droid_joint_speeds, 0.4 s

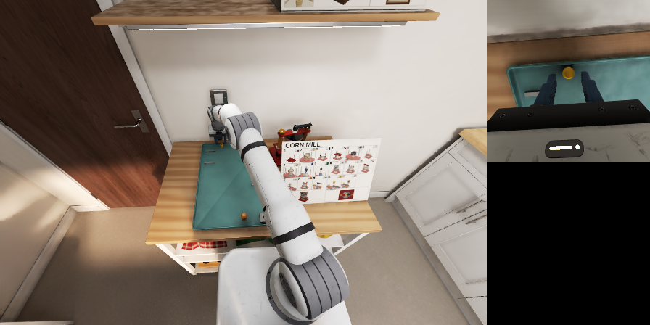R joints -20 70 50 -4 51 21, 783 250 911, 17 0 -98, 3 -100 0, 40. Torso joints 610. Base. Head -2 50. Camera 1 147 1638, 65 -2 -76, -4 -100 0

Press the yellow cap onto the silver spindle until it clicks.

[0.00, 0.10, -0.04, 0.00, -0.06, 0.01, 0.64, 0.000, 0.000, 0.000, 0.000, 0.00, 0.00]
